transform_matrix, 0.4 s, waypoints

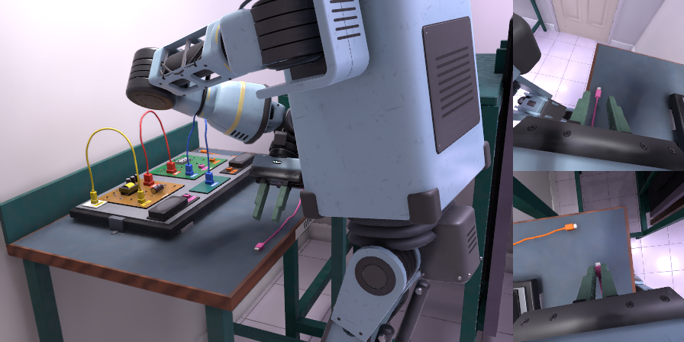R 270 -265 875, 9 -33 -94, -96 -28 1, 11. L 148 140 882, -13 69 -71, 98 18 0, 31. Base. Camera -428 916 1307, 58 -75 -32, -80 -60 -4
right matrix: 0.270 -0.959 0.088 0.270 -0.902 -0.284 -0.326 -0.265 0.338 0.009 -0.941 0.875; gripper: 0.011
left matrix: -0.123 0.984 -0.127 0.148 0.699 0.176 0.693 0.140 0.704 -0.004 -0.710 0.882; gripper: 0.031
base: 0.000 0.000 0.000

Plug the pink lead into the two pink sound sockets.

right matrix: 0.370 -0.929 0.003 0.316 -0.929 -0.370 -0.001 -0.246 0.002 -0.002 -1.000 0.883; gripper: 0.000
left matrix: -0.124 0.984 -0.125 0.150 0.701 0.176 0.691 0.130 0.702 -0.002 -0.712 0.869
